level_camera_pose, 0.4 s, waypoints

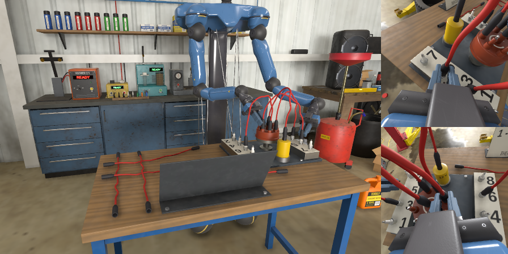R 379 344 1190, 39 63 -67, -87 0 -50, 18. L 603 405 1191, -57 60 -57, -70 0 71, 18. Base. Camera 515, 0 30 96, 100 0 0
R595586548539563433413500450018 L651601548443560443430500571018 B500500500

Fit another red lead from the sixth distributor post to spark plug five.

R595594547536569437413500451000 L651608547445564446429499571000
